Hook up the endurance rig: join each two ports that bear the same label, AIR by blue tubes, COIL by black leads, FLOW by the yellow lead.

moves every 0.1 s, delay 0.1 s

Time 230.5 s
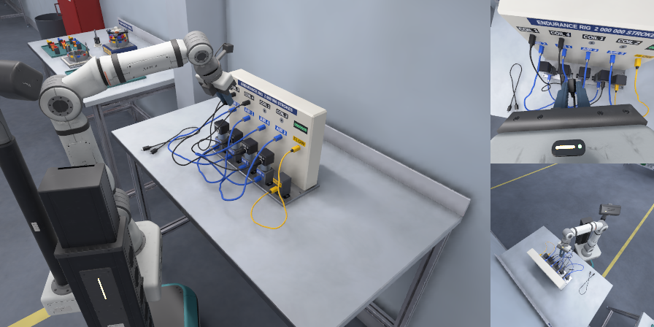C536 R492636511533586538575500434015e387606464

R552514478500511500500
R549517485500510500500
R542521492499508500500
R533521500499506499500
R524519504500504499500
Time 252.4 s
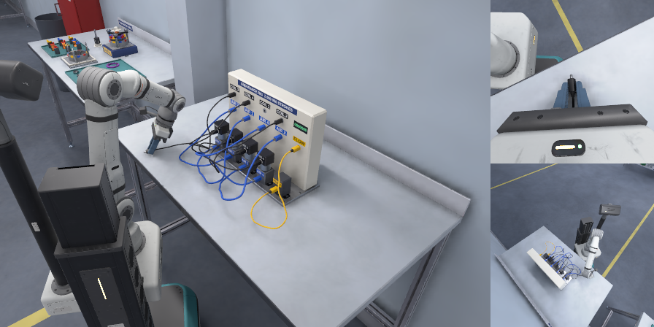C536 R406705548452587486472500596015e400608483

hold
R500491501500502500500
R500480502500505500500
R502466505500510500500
R506458509500515500500
R512456517500519501500
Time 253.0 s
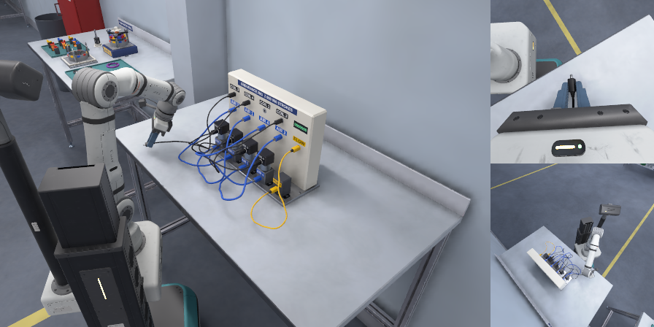C536 R406696550451587491482500598015e399607479

R516459523500522501500
R520460526500525501500
R521460524500526501500
R522460522501526501500
R522462521501526501500
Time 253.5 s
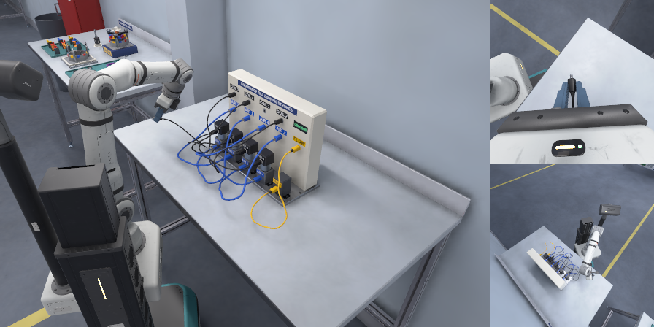C536 R417672562451586515529500596015e398606475

R523463517501526501500
R524463513501526501500
R525464509501526501500
R526465505501526501500
R527467500501526501500
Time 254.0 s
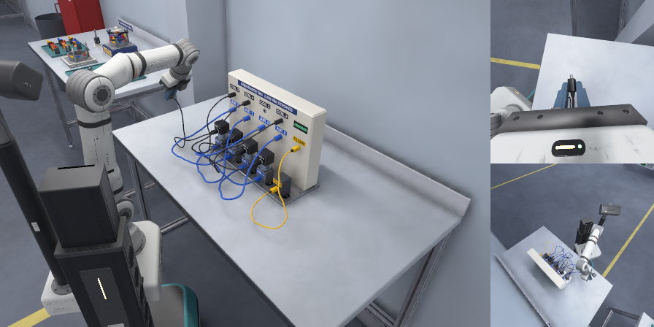C536 R428654569460585535566500575015e398606473

R527469493501526500500
R529472484501526500500
R530474477501526500500
R532478470500526500500
R534483467500526500500
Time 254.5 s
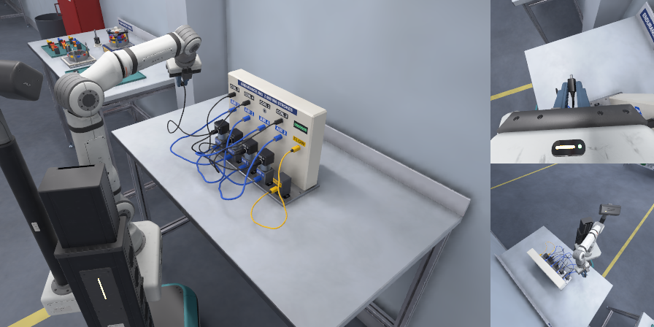C536 R443639561480584551593500537015e393606466

R537488466501526500500
R540492467501526500500
R541495467501526500500
R542497468500526499500
R544501469500526499500
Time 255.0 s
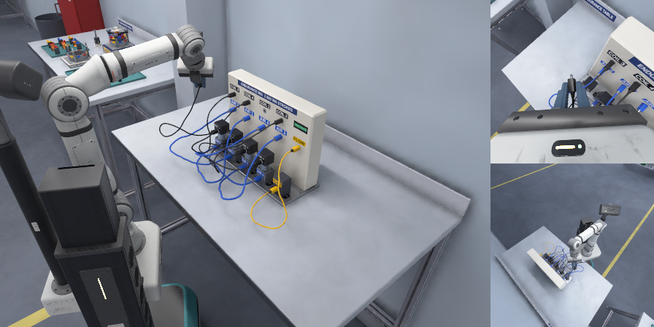C536 R466634542508582556599500486015e385606460

R545503470500526499500
R546506470501526500500
R547507470501526499500
R548510471500526499500
R547512473500525499500
